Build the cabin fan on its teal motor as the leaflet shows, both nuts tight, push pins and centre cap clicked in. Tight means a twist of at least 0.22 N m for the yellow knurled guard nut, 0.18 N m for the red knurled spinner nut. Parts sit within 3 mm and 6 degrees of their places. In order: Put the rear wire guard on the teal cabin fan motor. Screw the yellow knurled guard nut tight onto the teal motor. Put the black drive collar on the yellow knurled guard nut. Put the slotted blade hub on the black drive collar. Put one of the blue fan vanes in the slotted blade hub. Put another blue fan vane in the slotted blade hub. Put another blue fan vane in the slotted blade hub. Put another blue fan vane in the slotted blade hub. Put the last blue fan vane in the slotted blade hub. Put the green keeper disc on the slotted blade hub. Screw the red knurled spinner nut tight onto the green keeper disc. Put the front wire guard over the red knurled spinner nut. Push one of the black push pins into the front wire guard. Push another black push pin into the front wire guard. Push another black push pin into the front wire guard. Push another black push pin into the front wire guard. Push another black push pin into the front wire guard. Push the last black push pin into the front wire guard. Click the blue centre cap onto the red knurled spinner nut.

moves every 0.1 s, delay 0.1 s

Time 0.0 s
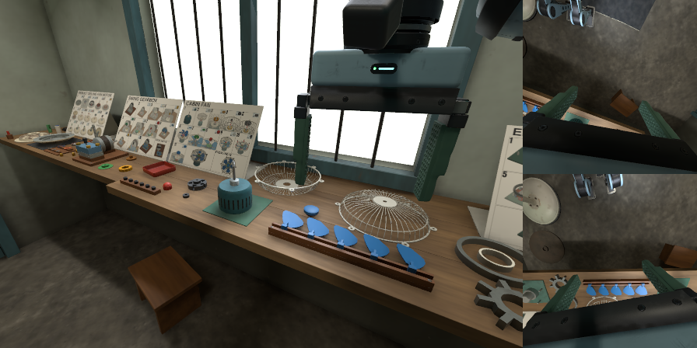C524 R524528306500600500405500530110e575500255 L412510315500600501405500530110e384484249 E517524

hold
R500498500 L500498500
R500492499e500502505 L500492499e495498503
R499484499e499499507 L500484498e491493505
R499478499e497492505 L499479499501500500500e493487504
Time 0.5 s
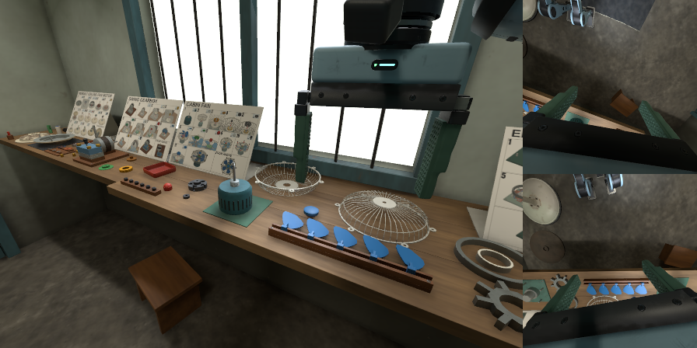C524 R524528307500600500405500530110e575504258 L412510316500600501405500530110e382486252 E517524

R500474499e495489503 L499475500e498483504
R500476500e495487502 L500475500e500483504
R500479501e496486501 L501478500e500483502
R500481500e497485500 L500481500e499483501
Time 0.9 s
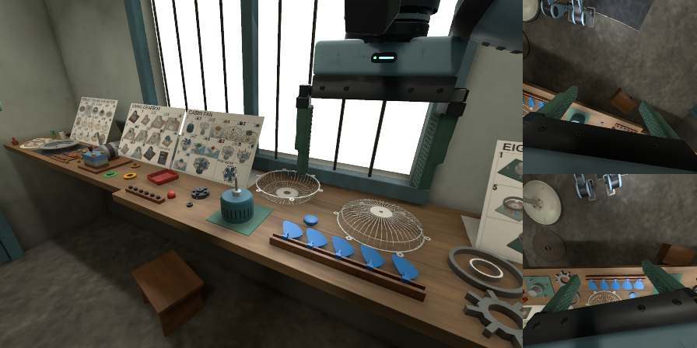C524 R524526309500600500405500530110e574507261 L413508318500600501405500530110e383487255 E517524

R500480500e497482498 L500480500e500482502
R500480500501500500500e497480497 L500480500e500482501
R500480500e497480497 L500480501e500482501
R500481501e497481497 L500481501e500483501
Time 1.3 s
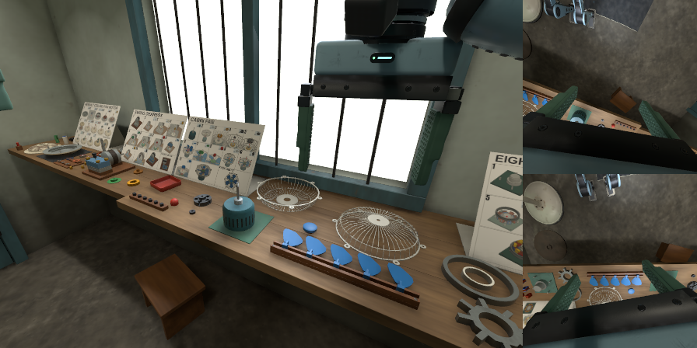C524 R525526311500600501405500530110e573508262 L414508321500600501405499530110e384488258 E517524

R500483501e497481498 L500483500e499484502
R500484501e498482498 L500483500e499484502
R500487500499500500500e499484499 L500486501e498485502
R501494501e500490500 L500494502499500500500e497491503
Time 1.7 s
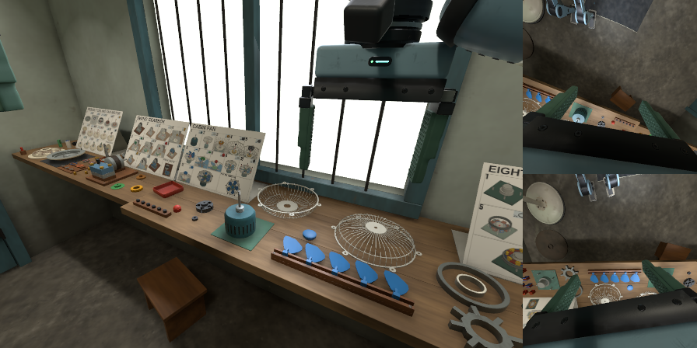C524 R526528314500600500405500530110e573508264 L415509323500600501405499530110e384490261 E517524

hold
hold
hold
hold
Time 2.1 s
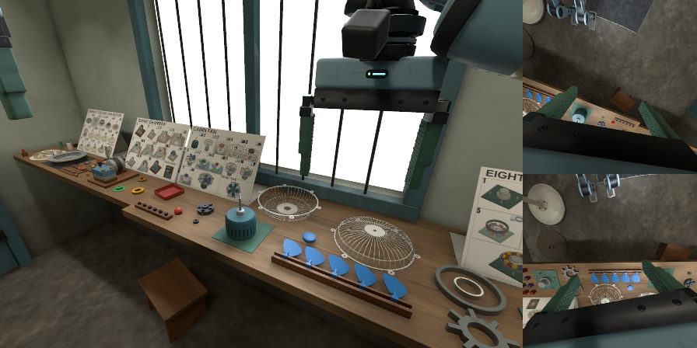C524 R526529315500600500405500530110e574509264 L415511324500600500405500530110e383491262 E517524

hold
hold
L498501499500498500500
L494502498500496500500
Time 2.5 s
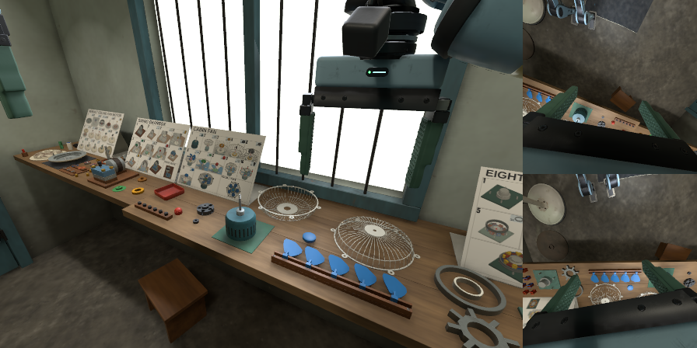C524 R526529314500600500405500530110e573509264 L414511324500600500404500529110e383491262 E517524

L490503497500495500500
L486505496500493500500
L482507495500490500500
L479509494500488500500e488506489
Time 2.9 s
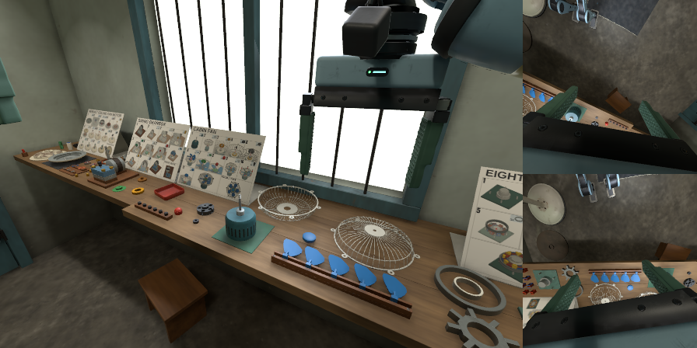C524 R526529314500600500405500530110e573509264 L410513322500600500402500520110e381492260 E517524

L477512493500486500500e487508487
L475514491499485500500e484511487
L474517491499484500500e483514488
L475521490499482499500e482516487
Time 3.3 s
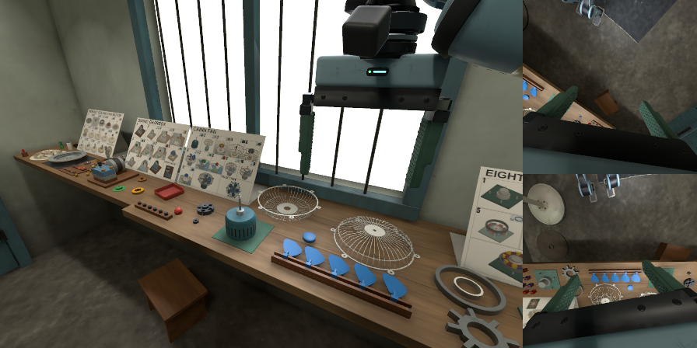C524 R526529314500600500405500530110e573509264 L399519319500600500400500498110e374497255 E517524

L475525490498481499500
L477528489497481499500
L480531489497482499500
L484534490496482498500
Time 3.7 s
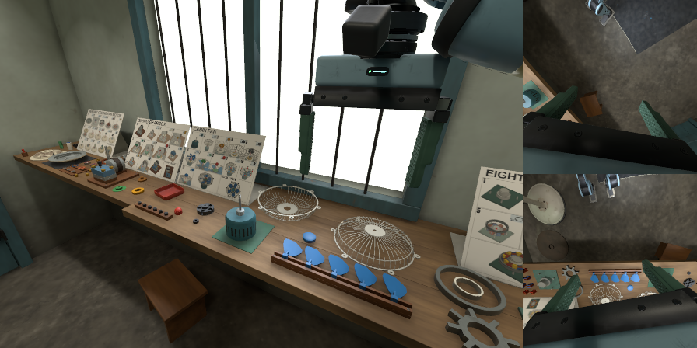C524 R526529314500600500405500530110e573509264 L387532314503600497406502466110e364508249 E517524

L488537491496482498500
L493538493496483499500e485529496
L499539494495484499500e486532501
L506539494494486498500e489531504
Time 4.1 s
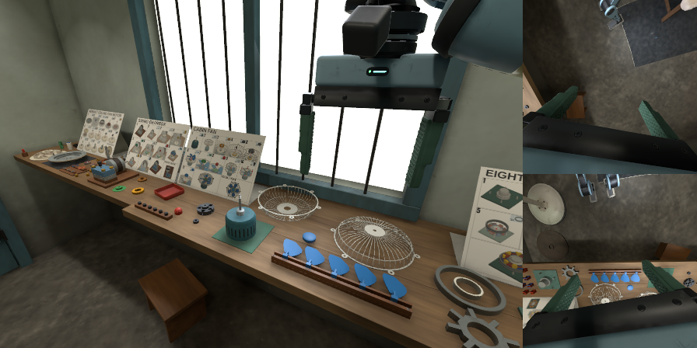C524 R526529314500600500405500530110e573509264 L384547311507600493416501445110e358518247 E517524

L512538495494487498500e491532506
L514533499496488498500e493532509
L515528504497489497500e495531511
L517525508498490497500e498528515
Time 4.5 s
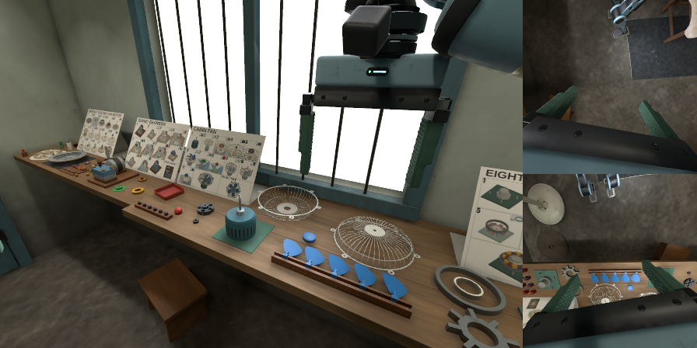C524 R526529314500600500405500530110e573509264 L389565310514598487431500428110e354535251 E517524

L520522510498492498500e501524519
L524519510498493499500e502523520
L526517510499494501500e504520522
L527514510500494501500e506514522
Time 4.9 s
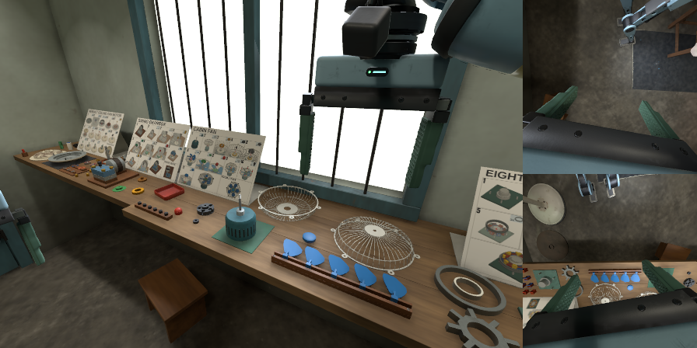C524 R526529314500600500405500530110e574509264 L399574315516598486439499420110e355545259 E517524

L527511509500495502500
L527508509500496503500
Re500500500 L527506509501496503500e510505523
L526504508502496503500e510500521
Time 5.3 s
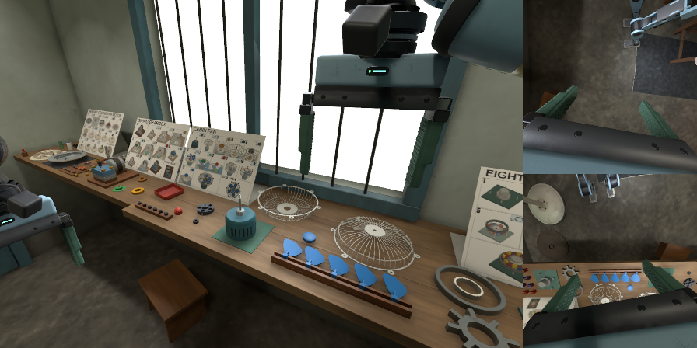C524 R526529314500600500405500530110e573509264 L410577318514598487445497417110e358549267 E517524

L527501508503496504500e510497522
L523500508503497504500e510496520
L519499508503498504500e509496517
L516498507503498504500e508495515
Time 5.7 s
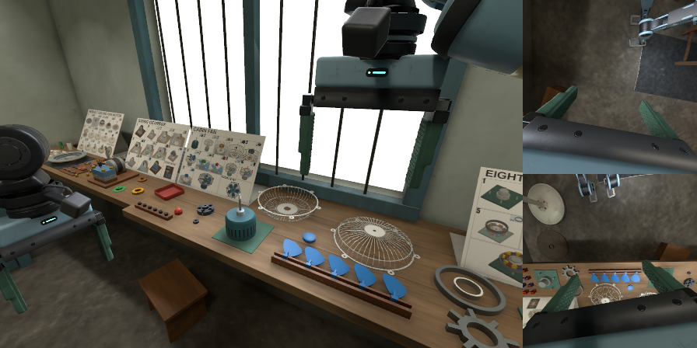C524 R526529315500600500405500530110e573509264 L421578322508599492450497414110e363548278 E517524

L514496506504498503500e507494512
L513496505504498503500e508495511
L511497504503498503500e507494510
Re500499500 L509498504502498503500e506493507
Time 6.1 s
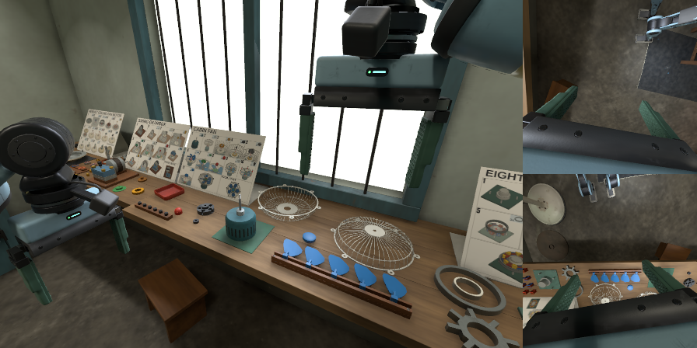C524 R526529315500600500405500530110e573509264 L427577325503600497452499412110e366547282 E517524

L507498503502498502500
L505498502502499501500
L503498502502500501500
L502499501
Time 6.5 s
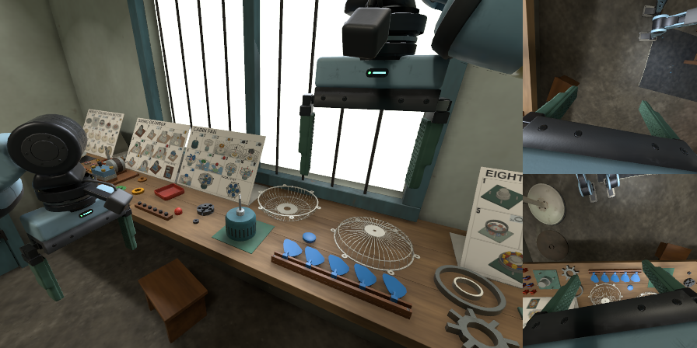C524 R526529315500600500405500530110e574509264 L429576326500600500454500411110e369545285 E517524

hold
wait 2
B501501500
B502504499
B504507498
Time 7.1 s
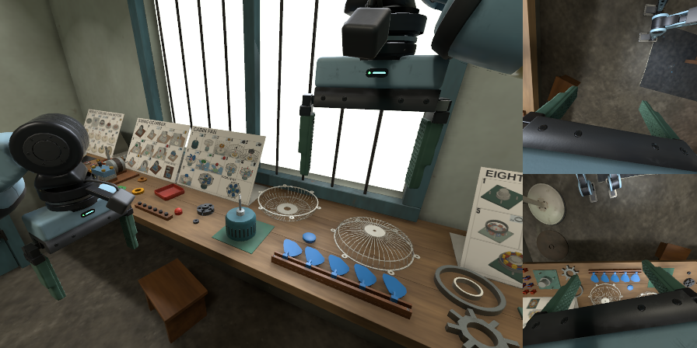C524 R526529315500600500405500530110e573509264 L430576326500600500454500411110e369545285 E517524

B507509497
B509512496
B511516496
B513519495
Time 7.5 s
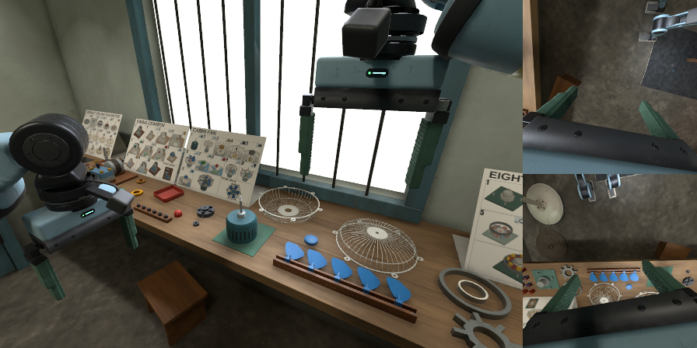C524 R526529315500600500405500530110e573509264 L430576326500600500454500411110e369545285 E517524

B514521494
B516523493
L500500500 B518525493
B519527492
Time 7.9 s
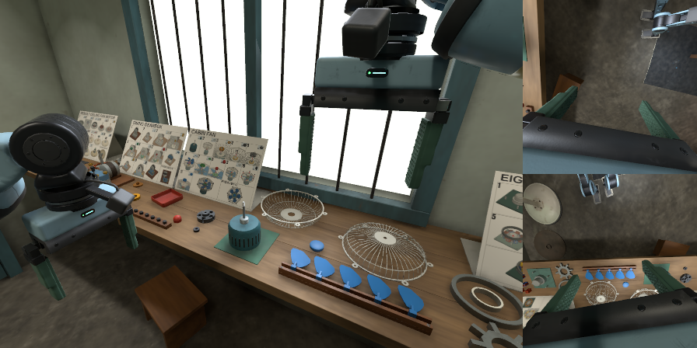C524 R526529315500600500405500530110e574509264 L430576326500600500454500411110e369545285 E517524

B520529492
B522532491
B523533491
B524535490
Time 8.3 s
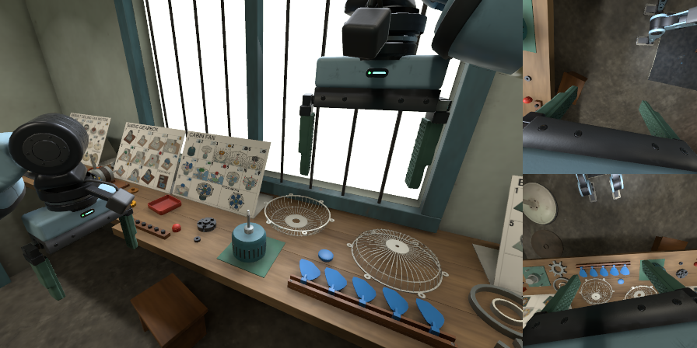C524 R526529315500600500405500530110e572509266 L430576326500600500454500411110e368545288 E517524

B525536490
B526537489
B527537489
B527538489
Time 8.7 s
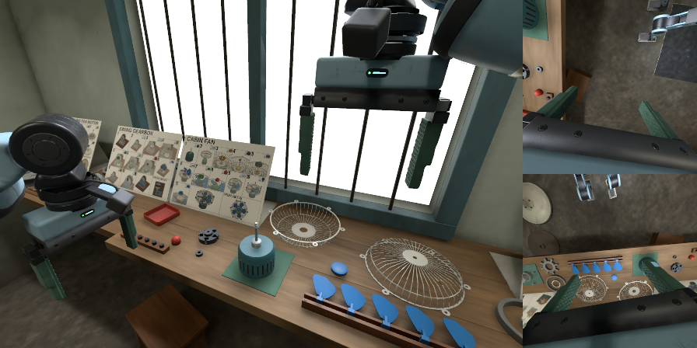C524 R526529315500600500405500530110e572509266 L430576326500600500454500411110e368545288 E517524

B527538489
B527538489
B527539489
B526538489
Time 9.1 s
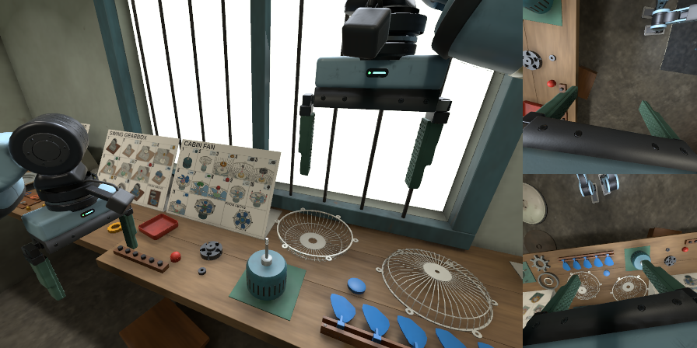C524 R526529315500600500405500530110e574509264 L430576326500600500454500411110e369545285 E517524

B526537490
B526537490
B525536490
B524534490
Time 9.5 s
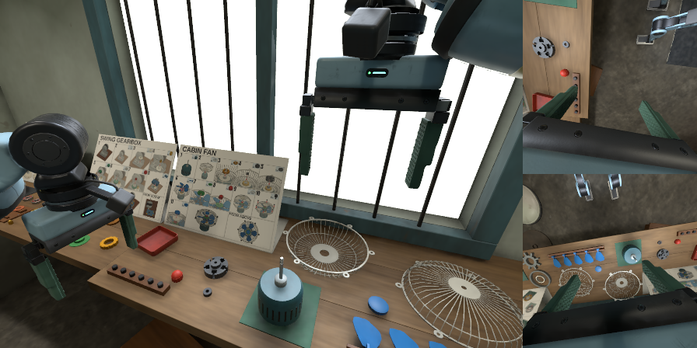C524 R526529315500600500405500530110e572509265 L430576326500600500454500411110e368545287 E517524

B523533490
B522532491
B521530492
B519527492
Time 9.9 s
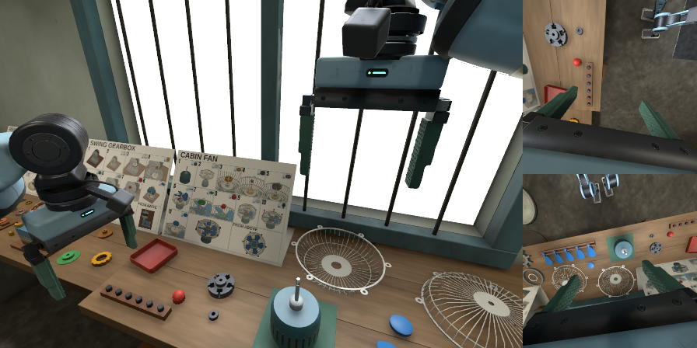C524 R526529315500600500405500530110e574509264 L430576326500600500454500411110e369545285 E517524

B518525492
B516523493
B514521494
B513518495
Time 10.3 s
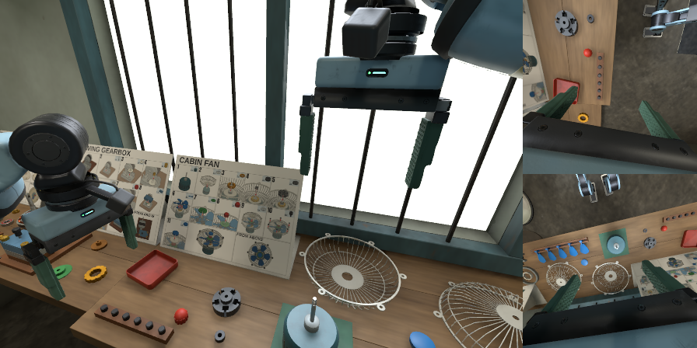C524 R526529315500600500405500530110e574509264 L430576326500600500454500411110e369545285 E517524

B511516496
B509513497
B507510497
B504507498
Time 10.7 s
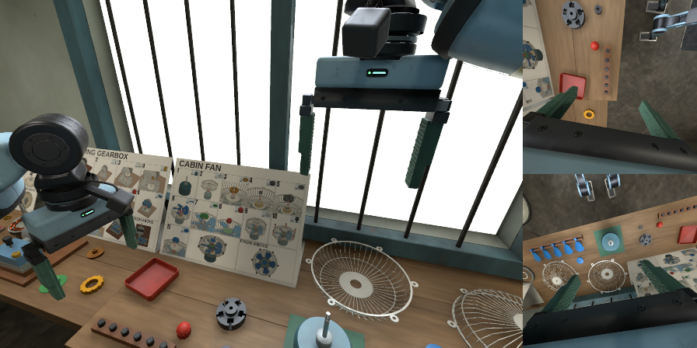C524 R526529315500600500405500530110e573509264 L430576326500600500454500411110e369545286 E517524

B502504499
hold
hold
hold
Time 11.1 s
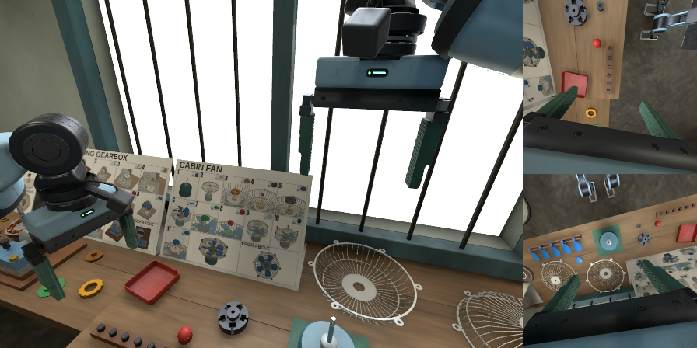C524 R526529315500600500405500530110e574509264 L430576326500600500454500411110e369545285 E517524

hold
hold
R511506494500502500500e516497493
R524513487500504500500e534493484
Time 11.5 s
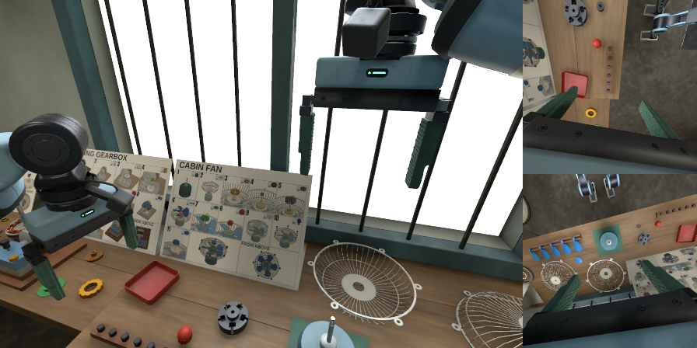C524 R527530314500600500405500530110e574509264 L430576326500600500454500411110e369545285 E517524

R537519481500506500500e547497478
R545523476500507500500e553507477
R548526474499507501500e555515474
R549526474499508501500e551516471
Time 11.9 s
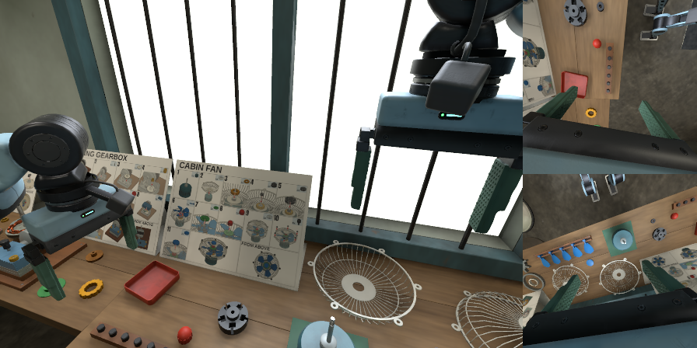C524 R544539305500600501408500539110e593509255 L430576326500600500454500411110e369545285 E517524

R549526474499508500500
R549526473500508500500
R549527473500508500500
R549526474499508500500
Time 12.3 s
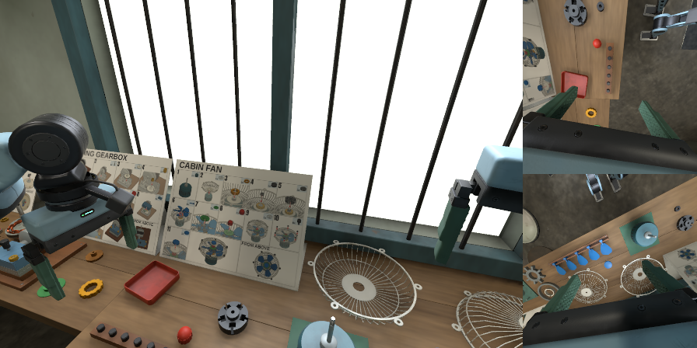C524 R568552292500600501414499551110e619520237 L430576326500600500454500411110e369545285 E517524

R549526474499508500500e531520459
R549526474499507500500e527520457
R549526473500507499500e523522456
R549526473500508499500e520523454
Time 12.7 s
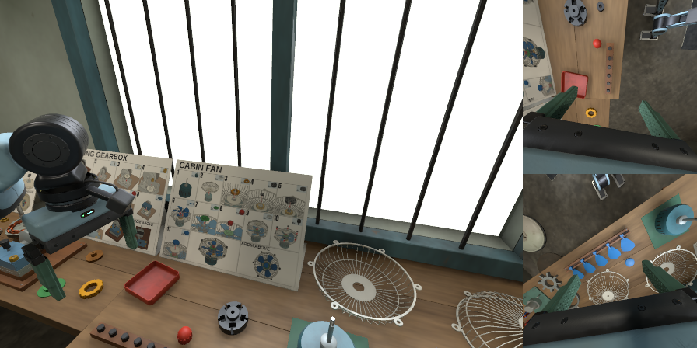C524 R590564280500600500421500561110e631530218 L430576326500600500454500411110e369545285 E517524

R547525475500508500500
R544524477499507500500
R535519481499506500500
R524513487500504500500
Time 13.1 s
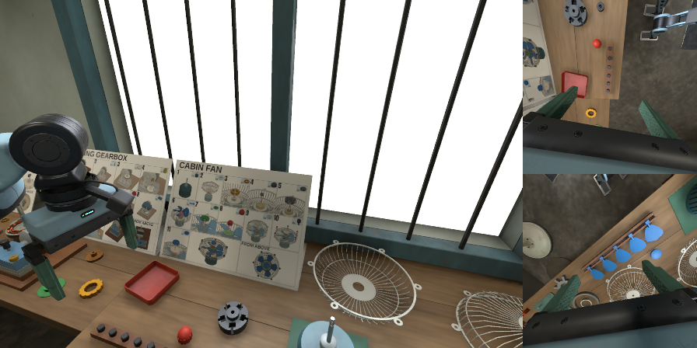C524 R609574270499600500428500569110e636539200 L430576326500600500454500411110e369545285 E517524

R512506494
R503502498
R500500500
hold
E499502
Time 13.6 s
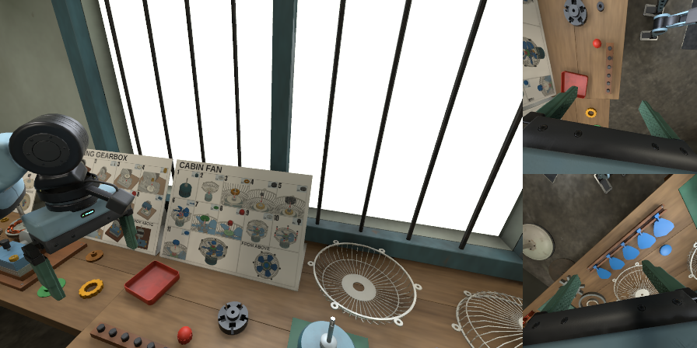C524 R612576268500600500429500570110e637541197 L430576326500600500454500411110e369545285 E517524

E488519
E471547
E453577
E442593
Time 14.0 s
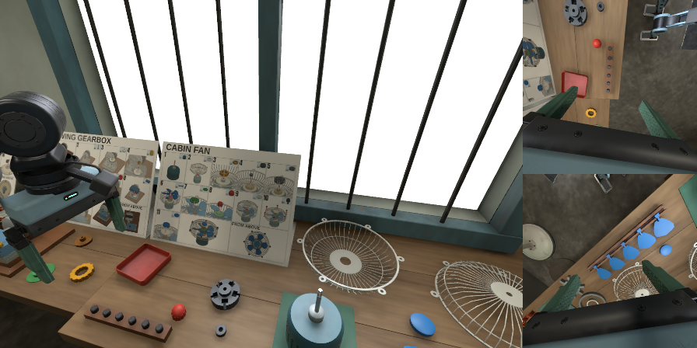C533 R607572281500600500422500563110e639537213 L420572319500600500463500407110e364541273 E512533

E445588
E461563
hold
hold
